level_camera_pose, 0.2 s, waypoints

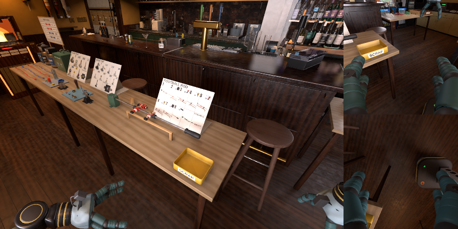R 426 524 201, -1 100 1, -24 0 -97, 112, tips 19 -66 131, 19 66 131, -19 66 131, -19 -66 131. L -164 526 252, 92 27 28, 29 0 -96, 112, tips 19 66 131, 19 -66 131, -19 -66 131, -19 66 131. Base. Head 14 35. Camera 720, 0 57 82, 100 0 0
R606631300499600501476500403112t500500500i500500500m500500500r500500500 L459631313592527528529500404112t500500500i500500500m500500500r500500500 B500500500 E500500

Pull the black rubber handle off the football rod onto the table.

R606631300500600500476500403112 B517524491
